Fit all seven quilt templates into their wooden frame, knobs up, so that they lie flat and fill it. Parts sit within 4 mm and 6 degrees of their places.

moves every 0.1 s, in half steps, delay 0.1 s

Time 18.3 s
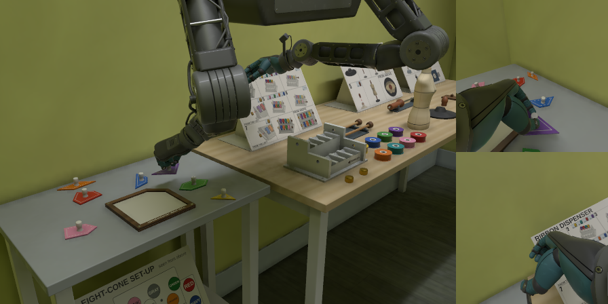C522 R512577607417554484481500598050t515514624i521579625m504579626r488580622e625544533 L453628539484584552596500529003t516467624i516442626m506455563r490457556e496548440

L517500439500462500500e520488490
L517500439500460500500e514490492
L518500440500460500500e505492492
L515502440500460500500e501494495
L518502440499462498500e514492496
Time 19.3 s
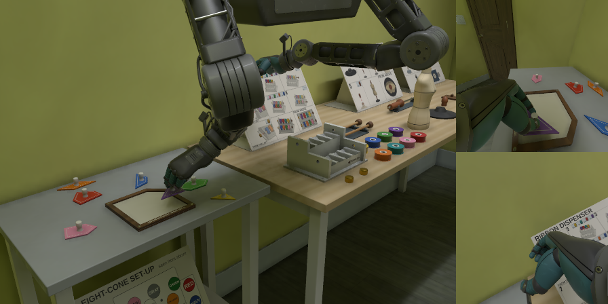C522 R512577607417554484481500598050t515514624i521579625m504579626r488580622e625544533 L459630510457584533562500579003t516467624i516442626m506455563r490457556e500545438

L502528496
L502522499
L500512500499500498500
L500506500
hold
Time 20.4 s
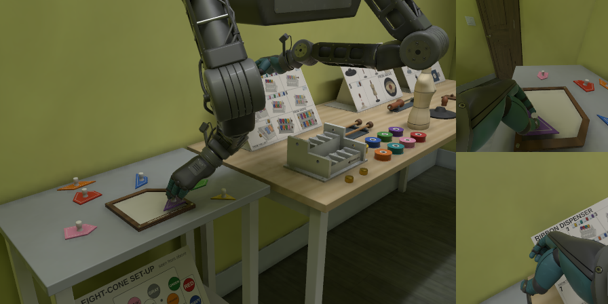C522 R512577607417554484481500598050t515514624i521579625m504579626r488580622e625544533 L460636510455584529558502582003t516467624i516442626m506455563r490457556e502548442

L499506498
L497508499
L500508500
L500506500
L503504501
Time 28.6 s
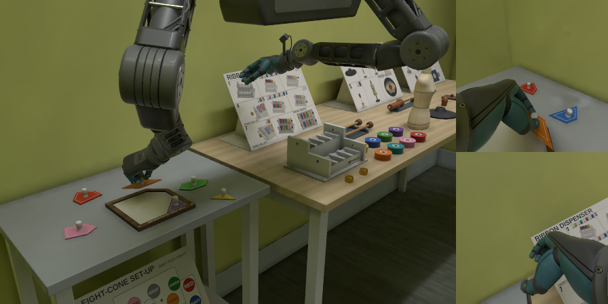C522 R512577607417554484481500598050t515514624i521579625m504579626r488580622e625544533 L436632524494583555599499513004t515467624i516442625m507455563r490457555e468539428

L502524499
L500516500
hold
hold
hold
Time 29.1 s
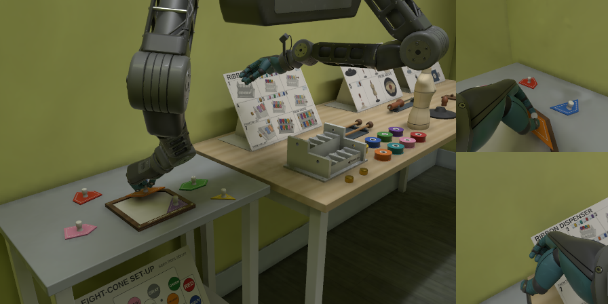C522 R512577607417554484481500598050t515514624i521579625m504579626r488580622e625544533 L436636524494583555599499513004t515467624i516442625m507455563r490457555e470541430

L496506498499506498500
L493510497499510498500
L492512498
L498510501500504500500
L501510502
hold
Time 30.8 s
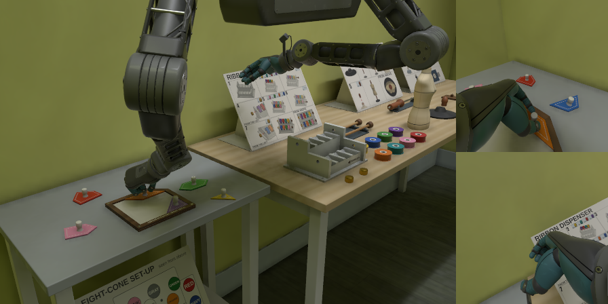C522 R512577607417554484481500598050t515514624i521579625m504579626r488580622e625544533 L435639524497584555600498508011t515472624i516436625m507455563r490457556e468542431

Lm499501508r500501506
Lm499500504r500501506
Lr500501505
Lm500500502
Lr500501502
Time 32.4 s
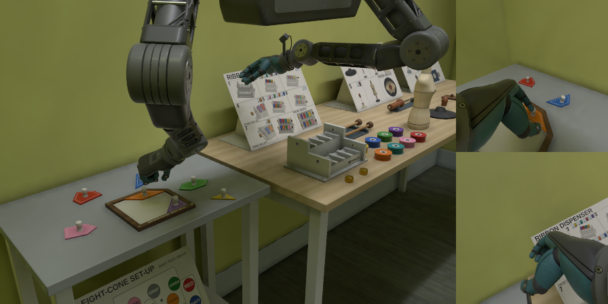C522 R511577607417554484481500598050t515514624i521579625m504579626r488580622e625544533 L450630522497585553600499508016t515475624i515432625m506457574r490460566e475536425

L601500486
L602502487497498499500
L601504486496500500500
L602508487
L597510486498498501500
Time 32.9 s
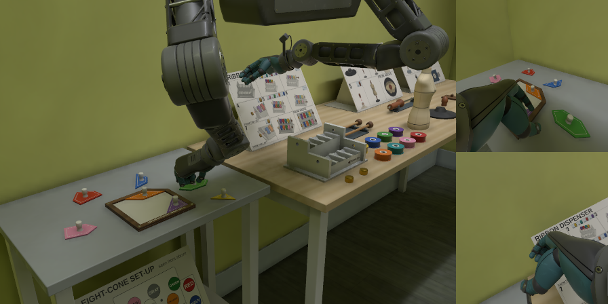C522 R512577607417554484481500598050t515514624i521579625m504579626r488580622e625544533 L476630518495586551600500509016t515475624i515432625m506457574r490460566e489535425

L588512487498498501500
L569512491
L545510494497500499500
L524506497
hold
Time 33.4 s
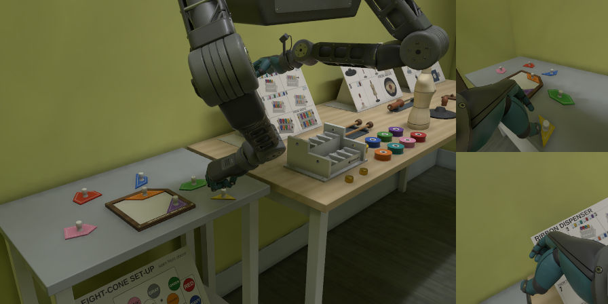C522 R512577607417554484481500598050t515514624i521579625m504579626r488580622e625544533 L493633515494587550599500510016t515475624i515432625m506457574r490460566e498536428

hold
hold
L499506505
L497512511
L496520521
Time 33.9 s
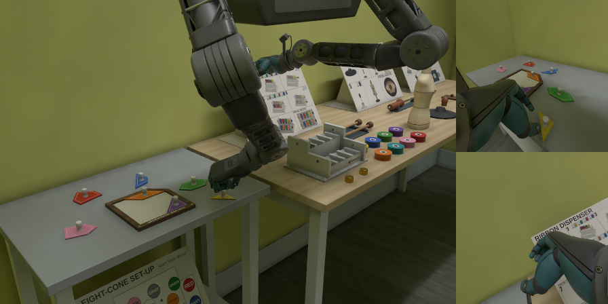C522 R512577607417554484481500598050t515514624i521579625m504579626r488580622e625544533 L494634516495587549599500510016t515475624i515432625m506457574r490460566e498537429

L497526525i500501500
L496528528502500499500t500495499i500505499
L497526525t500495500i500505500
L496518516i500504500
L498508508t500498501i500503501
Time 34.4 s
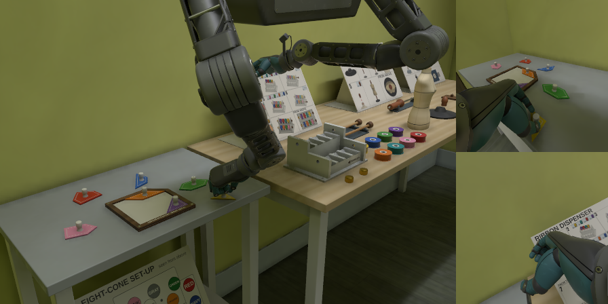C522 R512577607417554484481500598050t515514624i521579625m504579626r488580622e625544533 L493640522495586550599500510009t515470624i515436625m506457574r490460566e499542434

Lt499497500i500504500
L500500500t500496500i501505500
Lt500495500i501506500
Lt500495500i500505500
Lt500497499i500504499
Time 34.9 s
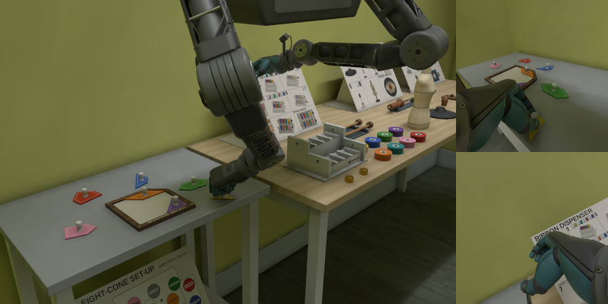C522 R512577607417554484481500598050t515514624i521579625m504579626r488580622e625544533 L493640522495586550599500510004t515467625i516441626m506456574r490460566e499542434

Lt501493497i501508496m500500498r500499498
Lt501489496i502511495m500500497r500500497
L500494500m500500497r500500497
L500480500t501488497m500500497r500500497
L499464498m500500497r500500497
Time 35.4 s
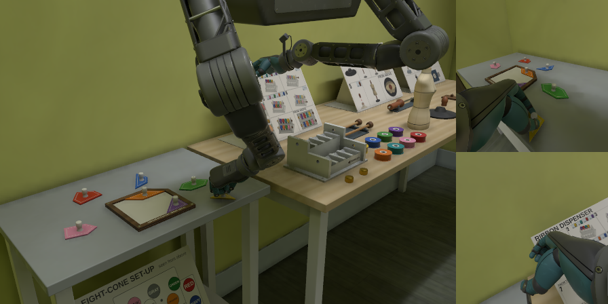C522 R512577607417554484481500598050t515514624i521579625m504579626r488580622e625544533 L493639522495586550599500510003t515467624i516442625m506456571r490460562e499542434

L494450494500496500500m500500497r500500497
L484448489500490500500
L469456479501484502500i502511497m500500497r500499497e498476478
L454472470501476502500e497482483
L438486460501468502500e500486488
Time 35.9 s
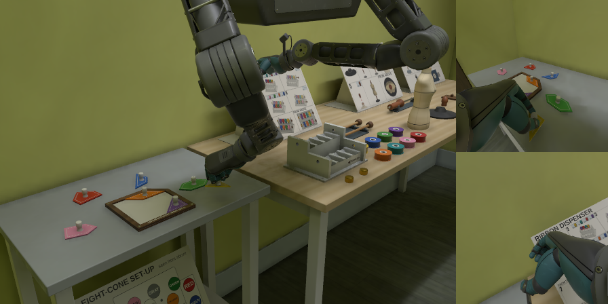C522 R512577607417554484481500598050t515514624i521579625m504579626r488580622e625544533 L487628518490586549598500520002t515466624i516441626m507456566r490459558e499536428

L431496455500462500500m500500497r500499498
L427500453500460500500
L427500453498460501500
L427500453499460503500
L429500452501460502500
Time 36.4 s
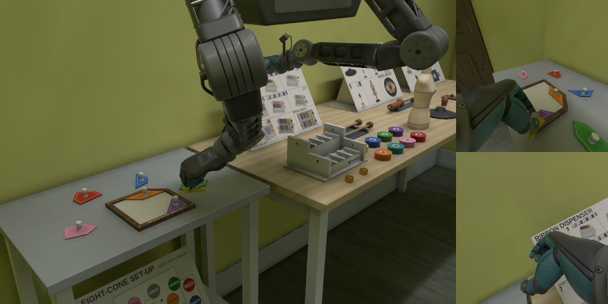C522 R512577607417554484481500598050t515514624i521579625m504579626r488580622e625544533 L468628507474586543586500552002t515466624i516441626m507456564r490458556e501533427

L429500452500462500500e505502504
L428500455498462501500e504506507
L427502457498462501500e505512511
L438508463500466500500
L451516469500472500500
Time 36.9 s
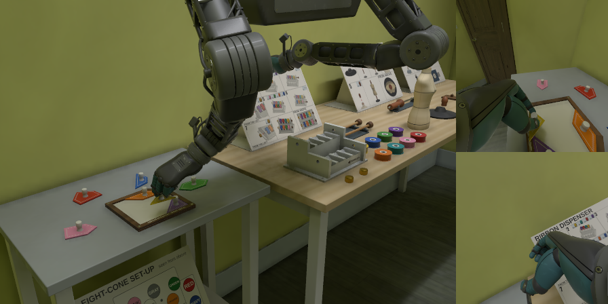C522 R512577607417554484481500598050t515514624i521579625m504579626r488580622e625544533 L450628496461586533565501576002t515466624i516441626m507456563r490458556e503535429

L468526478500482500500
L481532488498490501500
L492528495
L497522499
L500514500
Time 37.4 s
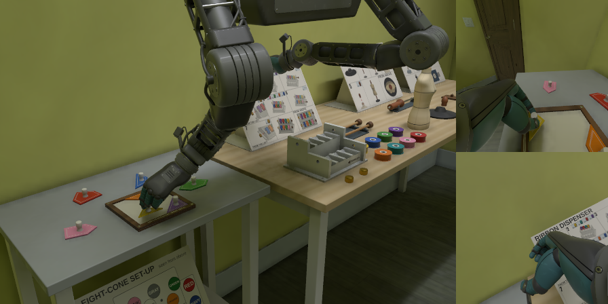C522 R512577607417554484481500598050t515514624i521579625m504579626r488580622e625544533 L445635492458586528558501582002t515466624i516441626m507456563r490458556e503539433

hold
hold
hold
L503506501502498496500
L505512501504496495500
L504514502
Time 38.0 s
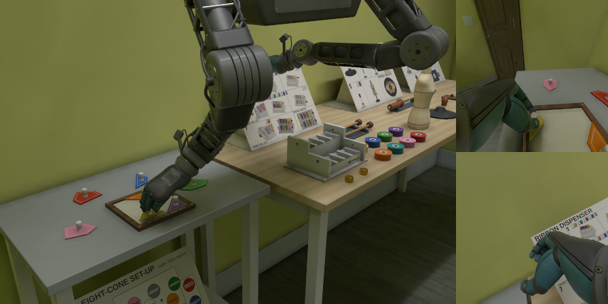C522 R512577607417554484481500598050t515514624i521579625m504579626r488580622e625544533 L446637492459587529557499582002t515466624i516441626m507456563r490458556e503540433

L503512501
L501508502
L502506499499500498500
hold
L502502496
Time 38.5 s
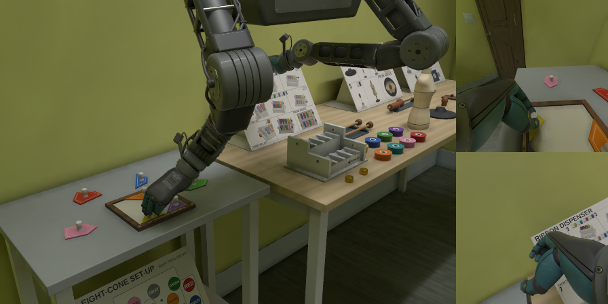C522 R512577607417554484481500598050t515514624i521579625m504579626r488580622e625544533 L446639493460587529556499583002t515466624i516441626m507456563r490458556e503541434

hold
L501502497t502492497i501508497m500499499r500499500
L500502500t500497499i500503499m500499500
Lt500501500i500499500m500501500r500501500
Lt500503500i500497500m500501501r500501500
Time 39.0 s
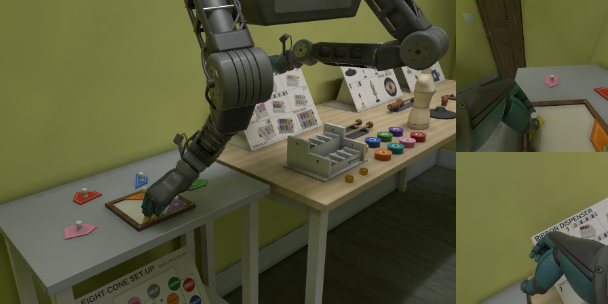C522 R512577607417554484481500598050t515514624i521579625m504579626r488580622e625544533 L447639492460587529556499583004t515467624i516441626m507455563r490457556e503541434

Lt500505500i500495500
Lt500506500i499493500m500499504r500501504
Lt500503500i499495500m500500504r500501507
Li499498500m500502505r500501508
Lt500499500m500501506
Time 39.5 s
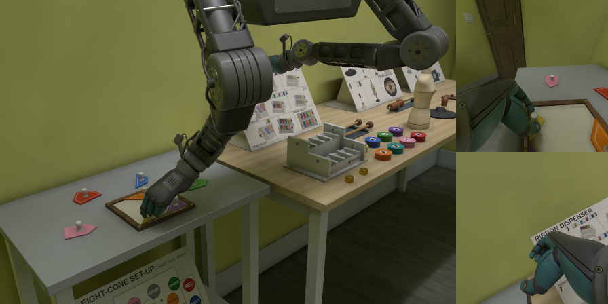C522 R512577607417554484481500598050t515514624i521579625m504579626r488580622e625544533 L447639492460587529556499583013t515473624i515433626m507457568r490459562e503541434

Lr500500503
Lm499499504r500500502
hold
hold
L500488500t500503500i500498500e495494491
L500474500
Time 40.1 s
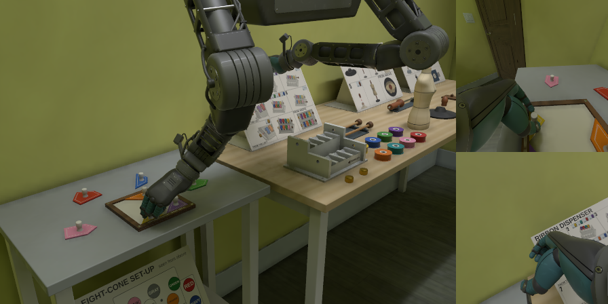C522 R512577607417554484481500598050t515514624i521579625m504579626r488580622e625544533 L447639492460587529556499583012t515472624i515433626m506457574r490460566e503540434

L499460505500502500500t500502500
L495454515501506502500
L488464538501512502500
L480480559499518503500e476518507
L473492587499526503500
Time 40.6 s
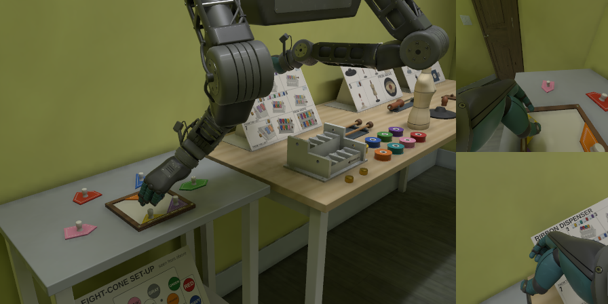C522 R512577607417554484481500598050t515514624i521579625m504579626r488580622e625544533 L445630497461587531561499579016t515475624i515432626m506456574r490460566e501539432

L468498601501534502500
L466500610501536502500
L465502612501536502500e447544537
L465504612502536503500e444544539
L464508611504536502500e443542541
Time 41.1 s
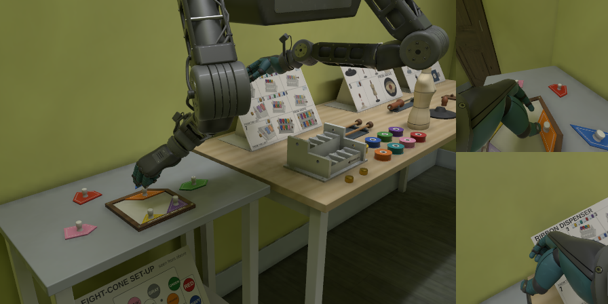C522 R512577607417554484481500598050t515514624i521579625m504579626r488580622e625544533 L438630523470586541581500559016t515475624i515432626m506456574r490460566e490550441

L468510601503534501500e449536543
L474510588502528499500e455528541
L482508563501520502500
L488508538501514502500
L494504518
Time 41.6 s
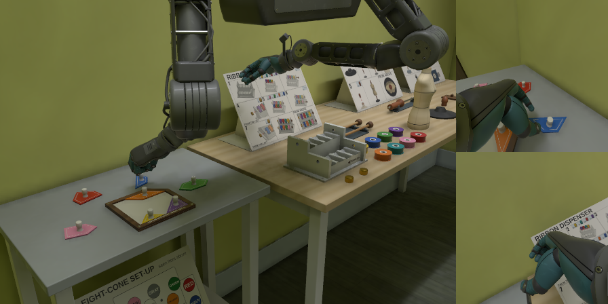C522 R511577607417554484481500598050t515514624i521579625m504579626r488580622e625544533 L432632545479585549592501538016t515475624i515432626m506456574r490460566e481557450

hold
hold
hold
hold
hold
L498506504
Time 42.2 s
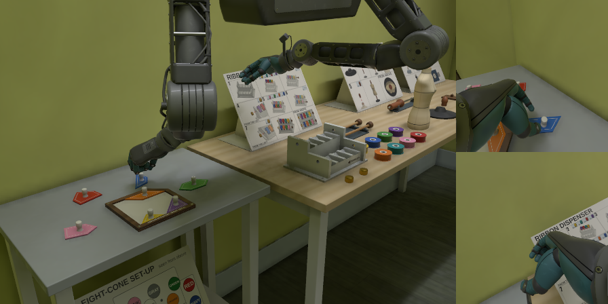C522 R512577607417554484481500598050t515514624i521579625m504579626r488580622e625544533 L431633547480585549593501536016t515475624i515432626m506456574r490460566e480557450

L496512509
L491522517
L488528523499500498500t500499500i500502500
L487532524t500494499i500506499m500500499r500500499
L487528522t500495500i500505500m500500501r500501500
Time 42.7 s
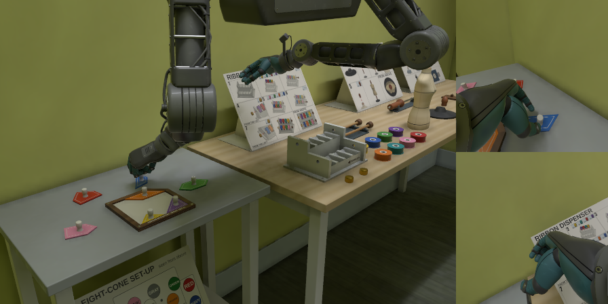C522 R512577607417554484481500598050t515514624i521579625m504579626r488580622e625544533 L429638551481585549593500536013t515473624i515434625m506457574r490460566e479560456

L494520513t500496500i500505500m500500501
Lt500497500i500504500r500500501
L500502500t500497500i500505500
Lt500496500i500505500
Lt500496500i501505500
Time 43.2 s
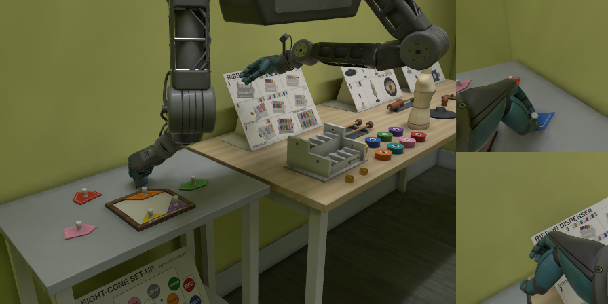C522 R512577607417554484481500598050t515514624i521579625m504579626r488580622e625544533 L428641553481585549593500536004t515468625i516441626m506457574r490460566e479561459

Lt500497499i500504499m500500499r500500499
Lt500493498i501507497m500500497r500500497
Lt501489496i502511495
Li502510496m500500497r500500497
L500494500t501488497i502511497m500500497r500500497
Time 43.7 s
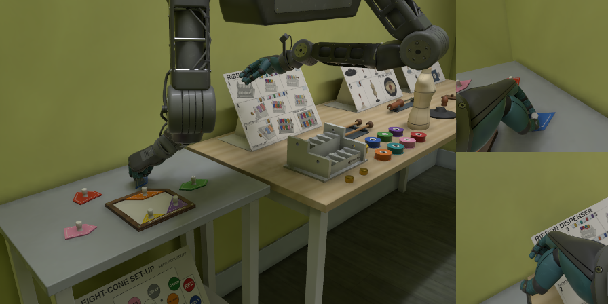C522 R512577607417554484481500598050t515514624i521579625m504579626r488580622e625544533 L428641553481585549593500536003t515467624i516442625m506456572r490460563e479561459

L500482500t501488497m500500497r500500497
L501464497m500500497r500500497e497494483
L502450492502498499500e499490475
L503448477500492500500m500500497r500499497e506486468
L506456456500486500500
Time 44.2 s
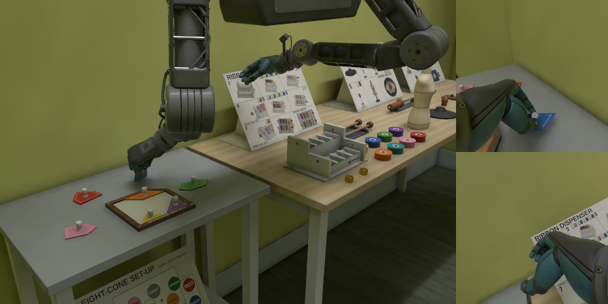C522 R511577607417554484481500598050t515514624i521579625m504579626r488580622e625544533 L428632551480585549592500538003t515467624i516442626m506456567r490459559e479559454

L511472433500480500500m500500497r500499498
L514488412500474500500
L517498401500470500500m500499497r500499499e539468453
L518500398500470500500e538466454
L515500397500470500500e537464457
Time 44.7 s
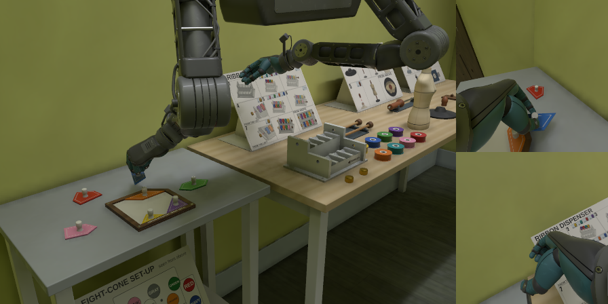C522 R512577607417554484481500598050t515514624i521579625m504579626r488580622e625544533 L431628529470585543582499557003t515467624i516442626m506455563r490458557e487552443

L517502396500470500500e540464462
L518502398500470500500e538464466
L517504401500470500500e535464469
L513510413500472500500e530470477
L511518430500478500500
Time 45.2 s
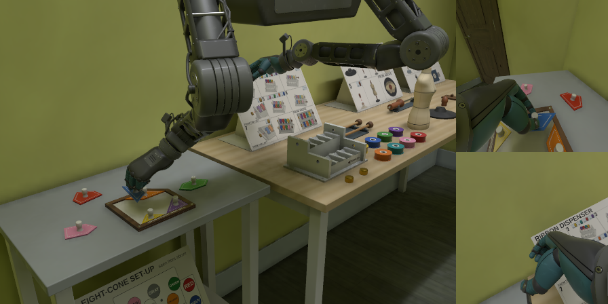C522 R512577607417554484481500598050t515514624i521579625m504579626r488580622e625544533 L435629504461585535565499576003t515467624i516442626m506455563r490458556e496543434

L507528454500486500500
L504532476500492500500
L502530492
L502524499
L500514500
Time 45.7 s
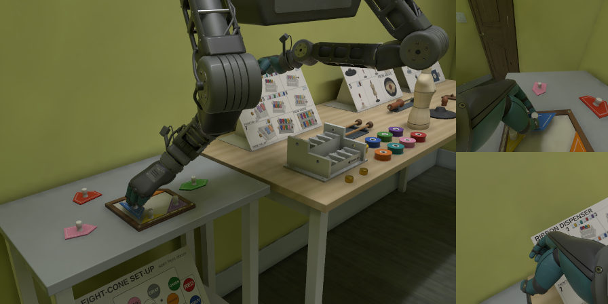C522 R512577607417554484481500598050t515514624i521579625m504579626r488580622e625544533 L436636497458585532560499580003t515467624i516442626m506455563r490458556e498543435

hold
Lt502489497r500499499
hold
hold
L500504500497496499500
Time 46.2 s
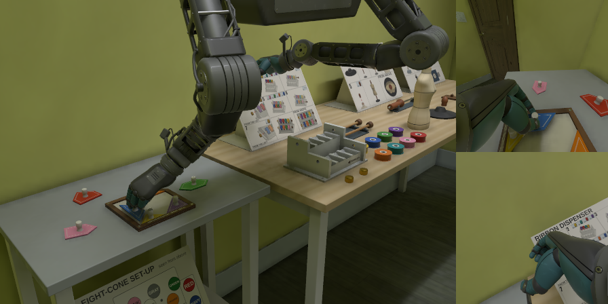C522 R512577607417554484481500598050t515514624i521579625m504579626r488580622e625544533 L436636498458585532560499580003t515467624i516442626m506455563r490457556e498543435

L503506501496494500500
L503508501
L502510499498498501500
L499508498
L498506501
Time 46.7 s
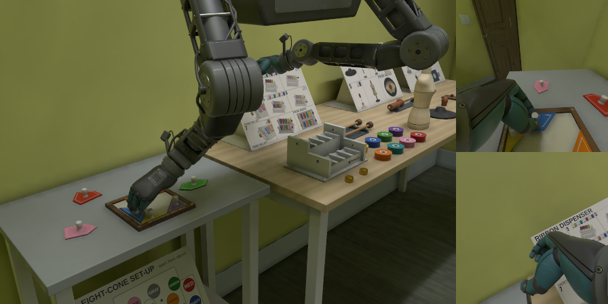C522 R512577607417554484481500598050t515514624i521579625m504579626r488580622e625544533 L436638497457585529557501582003t516467624i516442626m506455563r490457556e499545438

L501504497
L501502495
L501502495
L499502498t502491497i501509497
Lt500497499i500503499
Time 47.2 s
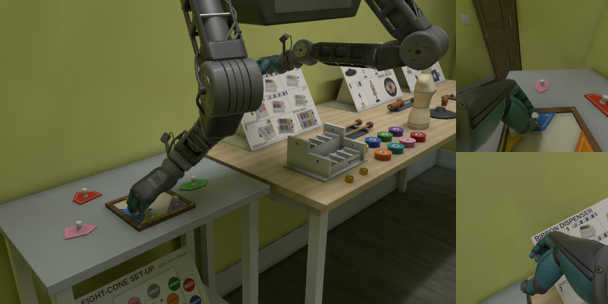C522 R512577607417554484481500598050t515514624i521579625m504579626r488580622e625544533 L436639497457585529557501582004t516467624i516442626m506455563r490457556e499545437

Lt500501500i500499500
Lt500503500i500496500
Lt500504500i500495500
Lt500506500i499492500m500501505r500502504
Lt500502500i499495500m500501504r500503506
Lm500501507r500503507
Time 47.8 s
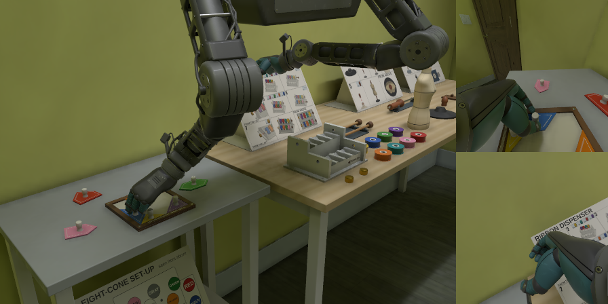C522 R512577607417554484481500598050t515514624i521579625m504579626r488580622e625544533 L436639497457586529557501582013t516473624i515434626m506456567r490459560e499545437

Lm500500504r500501506
Lm500499504r500500504
Lm500500502
Lt499500500m500500502r500500501
Lm500500502r500500501
Lm500500502
L500494500t500502500i500498500m500500502
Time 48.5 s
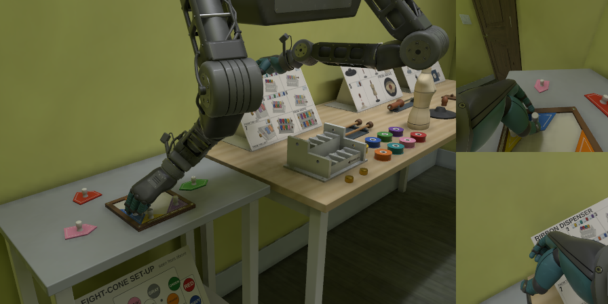C522 R512577607417554484481500598050t515514624i521579625m504579626r488580622e625544533 L436639497457585529557501582012t515472624i515433626m506456573r490460566e499545437

L500482500e495492489
L503468501t500502500
L506456506500502500500
L519460519500504500500
L534474538500508500500e504498500
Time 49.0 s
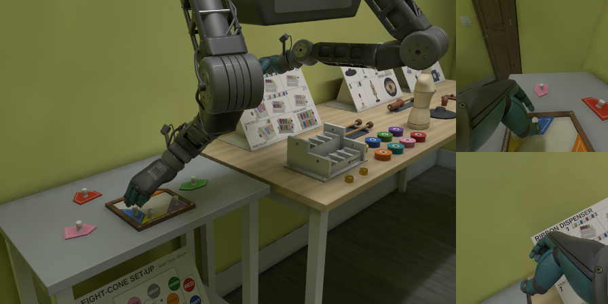C522 R511577607417554484481500598050t515514624i521579625m504579626r488580622e625544533 L437631498458586530558501581016t515475624i515432626m506456574r490460566e500542435

L551488558500512500500e492510507
L566496574500516500500e487520517
L577500584502518499500e496526528
L582502588501518497500e487532533
L582504588501518497500e492534540
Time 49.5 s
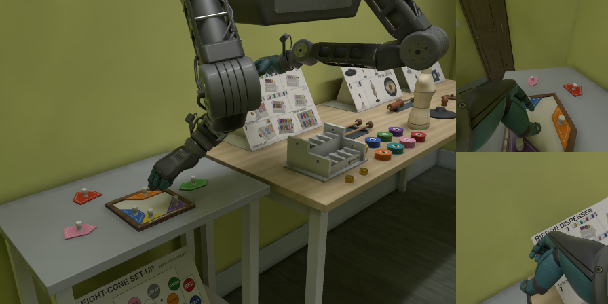C522 R512577607417554484481500598050t515514624i521579625m504579626r488580622e625544533 L456630518463586535569500572016t515475624i515432626m506456574r490460566e499547439

L576506587500520500500e505532546
L576510583500518500500e519526551
L570512577499516498500e521524550
L555510560501512497500
L537508541502510499500
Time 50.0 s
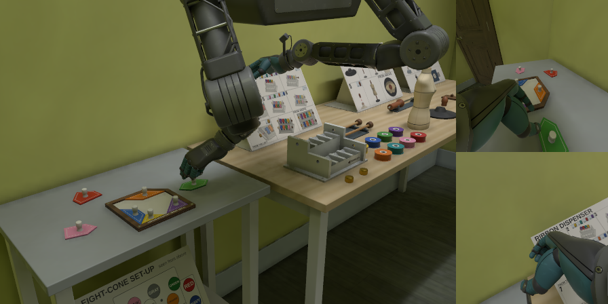C522 R512577607417554484481500598050t515514624i521579625m504579626r488580622e625544533 L472632536468586540578500563016t515475624i515432626m506456574r490460566e502554451

L520506521
L508502509500502500500
hold
hold
hold
hold
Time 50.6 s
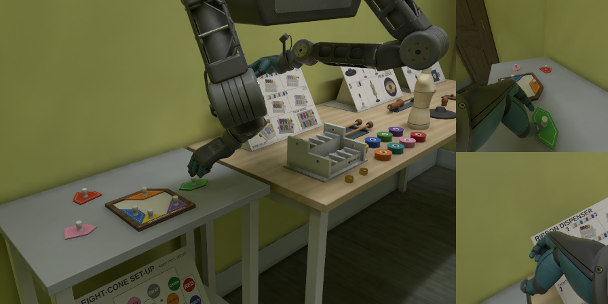C522 R512577607417554484481500598050t515514624i521579625m504579626r488580622e625544533 L475633539469586540579500561016t515475624i515432626m506456574r490460566e503554453

hold
L497506502
L492512507
L486522515
L482528520t500498500i499502500
L480532521t500494499i500507499m500500499r500500499
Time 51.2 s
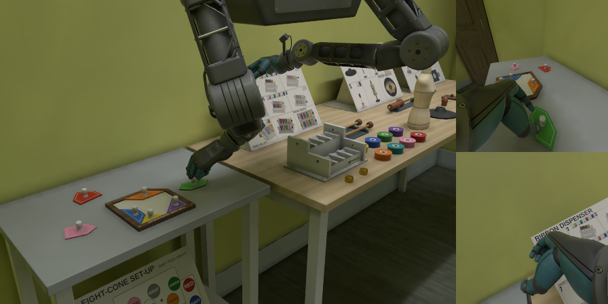C522 R512577607417554484481500598050t515514624i521579625m504579626r488580622e625544533 L473637541469586540579500561015t515474624i515432626m506456574r490460566e502556457

L483528518t500495500i500506500m500500501r500499500
L490518511t500496500i500506500r500500501
L496508505t500497500i500505500m500500501r500500501
Lt500496500i501506500
Lt500496500i501506500
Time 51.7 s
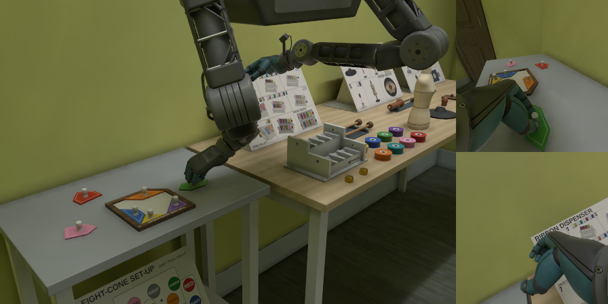C522 R512577607417554484481500598050t515514624i521579625m504579626r488580622e625544533 L470641544469586540579500561005t515468624i516441626m506456575r490460567e501558460

Lt500498500i500503499m500500499r500500499
Lt501494498i501507497m500500498r500500498
Lt501489496i502510495m500500497r500500497
Li502511496m500500497r500500497
Lt501488497m500500497r500500497
